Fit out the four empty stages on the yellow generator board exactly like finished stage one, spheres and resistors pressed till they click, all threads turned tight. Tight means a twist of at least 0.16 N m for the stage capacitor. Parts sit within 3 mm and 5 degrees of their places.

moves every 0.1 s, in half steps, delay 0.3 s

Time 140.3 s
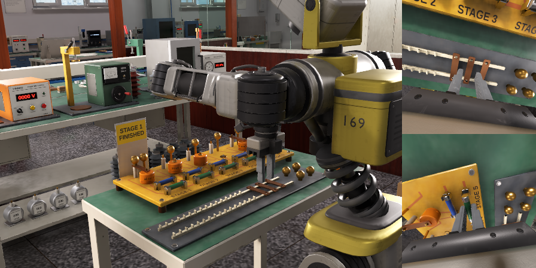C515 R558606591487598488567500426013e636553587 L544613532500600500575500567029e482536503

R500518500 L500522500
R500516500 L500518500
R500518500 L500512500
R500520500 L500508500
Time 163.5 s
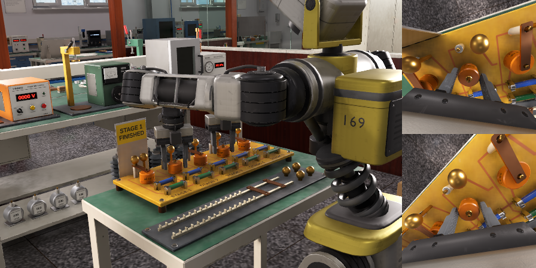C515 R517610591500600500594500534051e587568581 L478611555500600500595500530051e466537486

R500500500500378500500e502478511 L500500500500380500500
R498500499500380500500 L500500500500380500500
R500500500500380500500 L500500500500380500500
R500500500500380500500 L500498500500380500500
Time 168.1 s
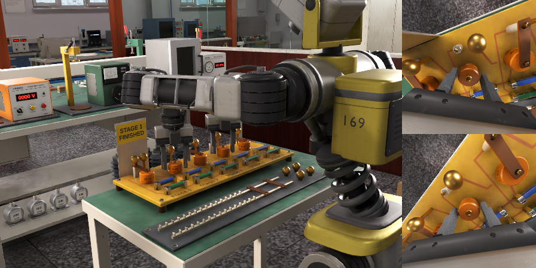C515 R517610591500600500597500525051e587568581 L478611555500600500597500523051e466538486

R500500500500380500500 L500500500500380500500e500492500
R500500500500380500500 L500500500500380500500
R500500500500380500500 L500500500500378500500
R500500500500380500500 L500500500500378500500
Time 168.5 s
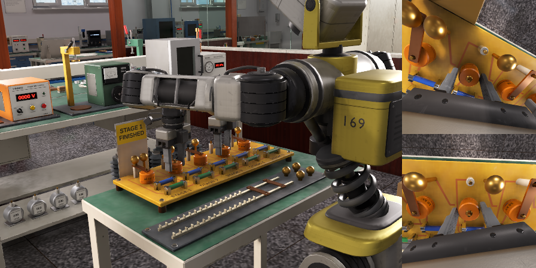C515 R517611591500600500554500584051e588564584 L478611555500600500559500581051e466538486

R500500500500380500500 L499500502500380500500e501490498
R500500500500378500500 L500500500502380501500
R500500500500378500500 L500500500502380501500
R500500500500380500500 L500500500500380500500
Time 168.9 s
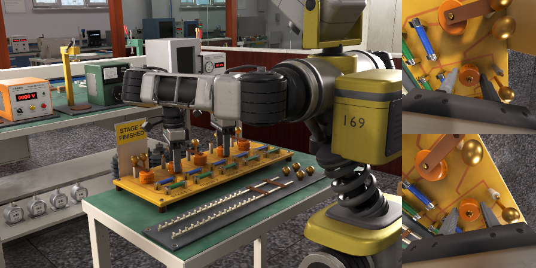C515 R517611591500600500459500591051e589561585 L478611555500600499463500593051e467537487

R500500500500380500500e503482507 L500500500500380500500
R500500500500382500500 L500500500500384500500
R500498500500392500500 L500500500500406500500
R500500500499410502500 L500498500500432500500
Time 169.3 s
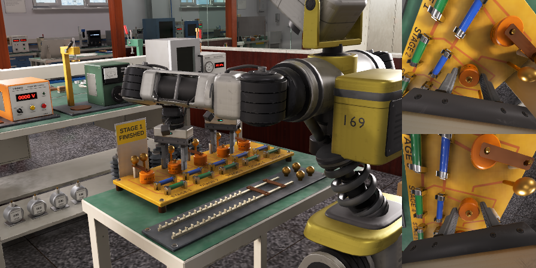C515 R517611591500600500407500536051e589559586 L478611555500600500409500541051e467535487

R500500500499448502500 L500500500500464500500e502492501
R500500500500482500500
hold
L500500500500500500500
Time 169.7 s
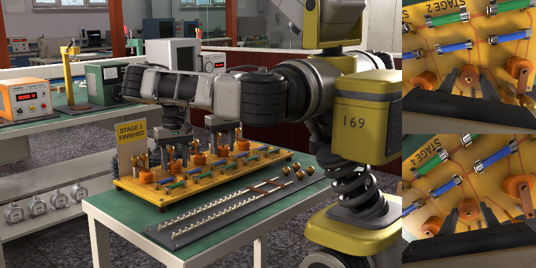C515 R517611591500600500410500456051e589556587 L478611555500600500405500467051e467535487

R500500500500500500500
hold
R500500500500506500488 L500500500500504500489
R500500500500536500500 L500500500500524500500
R500500500500570500500 L500500500500548500500
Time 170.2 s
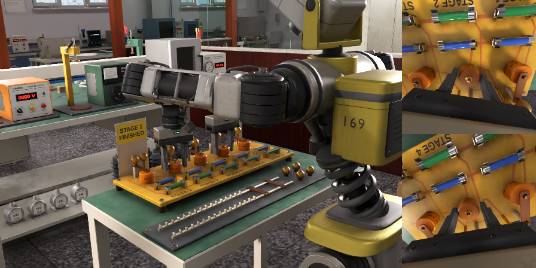C515 R517611591500600500418500443051e589556587 L478611555500600500409500458051e467534487

R500500500500598500500 L500500500500580500496
R500500500500614500496e499506497 L500500500500606500500
R500500500500620500500 L500500500500618500500
R500500500500620500500 L500500500500620500500
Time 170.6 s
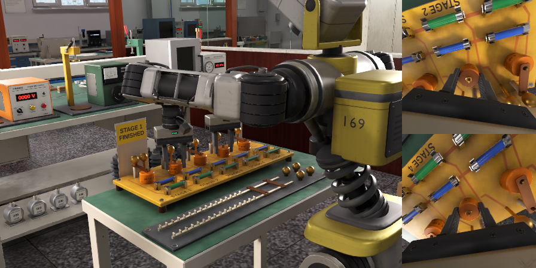C515 R517611591500600500403500475043e589557587 L478611555500600500402500481043e467534487

R500500500500620500500 L500500500500620500500
R500500500500620500500 L500500500500622500500
R500500500500622500500e498510496 L500500500500622500500
R500500500500622500500 L500500500500620500500
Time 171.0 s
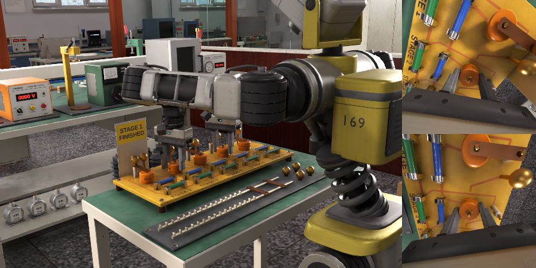C515 R517611591500600500418500558043e589559586 L478611555500600500422500562043e467536487

R500500500500620500500 L501500498500620500500
R500500500500620500500 L501500498500620500500
R500500500500620500500 L501500498500622500500e499498502
R500500500500620500500 L501500498500622500500
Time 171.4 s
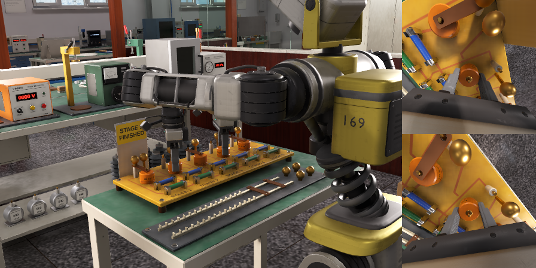C515 R517611591500600500494500600043e589562585 L478611555500600500499500600043e467537486

R500500500500620500500e495512494 L501500498500620500500
R500500500500620500500 L501500498500616500500
R500500500500608500500 L501500498500594500500
R500500500500590500500 L501500498500568500500
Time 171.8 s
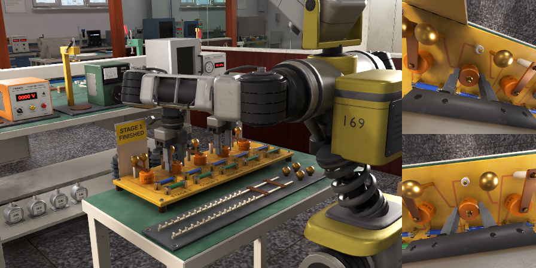C515 R517611591500600500573500568043e588566583 L478611555500600500577500564043e466538486

R500500500500554500500 L501500498500536500500
L501500498500512500500
hold
hold
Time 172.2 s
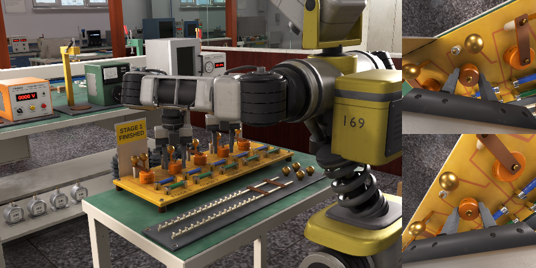C515 R517611591500600500600500503043e587569581 L478611555500600500600500508043e466538486

R500500500500464500510 L501500498500476500510
R500500500500426500508 L501500498500450500508
R500500500500400500500 L500500500500418500500
R500502500500386500500e506478512 L500500500500392500500
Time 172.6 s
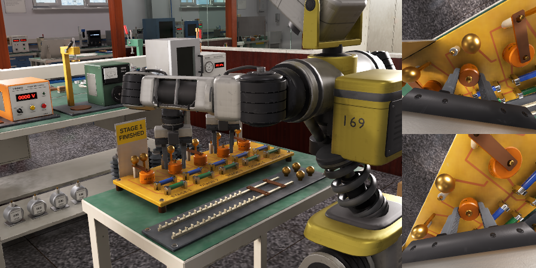C515 R517611591500600500600500499043e587569581 L478611555500600500600500506043e466538486

R500500500500380500500 L500500500500382500500
R500500500500380500500 L500500500500380500500
R500500500500380500500 L500500500500380500500e501492503
R500500500498380499500 L500500500500380500500
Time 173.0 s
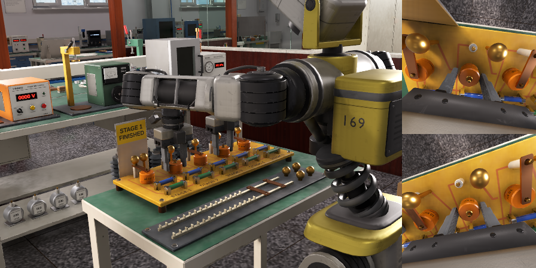C515 R517611591500600501571500570051e588566583 L478611555500600500575500566051e466538486

R500498500500380500500 L500500500500380500500
R500500500500380500500 L500500500500378500500
R500500500500380500500 L500500500500378500500
R500500500500380500500 L500500500500380500500e502490501
